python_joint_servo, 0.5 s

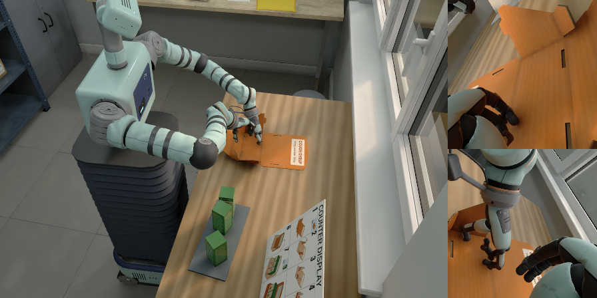R joints 83 30 -89 107 54 -68 90, 433 65 119, 12 0 -99, 75 65 9, 52, tips 13 5 105, 17 69 105, 4 71 105. L joints 34 45 -44 94 78 -59 1, 473 165 1, 0 1 -100, -60 80 1, 30, tips 13 -9 91, 13 -68 91, 5 -37 63. Torso joints 323. Base. Camera 521 -1026 1161, -11 69 -71, 99 13 -2
right.servo_j([1.443, 0.524, -1.553, 1.867, 0.947, -1.191, 1.563])
right.gripper.move(0.052)
right.move_thumb(0.013, 0.005, 0.105)
right.move_index(0.017, 0.069, 0.105)
right.move_middle(0.004, 0.071, 0.105)
left.servo_j([0.585, 0.783, -0.767, 1.634, 1.353, -1.036, 0.024])
left.gripper.move(0.030)
left.move_thumb(0.013, -0.009, 0.091)
left.move_index(0.013, -0.068, 0.091)
left.move_middle(0.005, -0.037, 0.063)
torso.move(0.323)
base.move(0.000, 0.000, 0.000)

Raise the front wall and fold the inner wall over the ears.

right.servo_j([1.650, 0.738, -1.846, 1.754, 1.431, -0.423, 0.274])
right.gripper.move(0.042)
right.move_thumb(0.013, 0.013, 0.104)
right.move_index(0.018, 0.066, 0.105)
right.move_middle(0.004, 0.066, 0.105)
left.servo_j([0.574, 0.774, -0.772, 1.613, 1.347, -1.022, 0.005])
left.gripper.move(0.033)
left.move_thumb(0.013, -0.007, 0.091)
left.move_index(0.013, -0.069, 0.093)
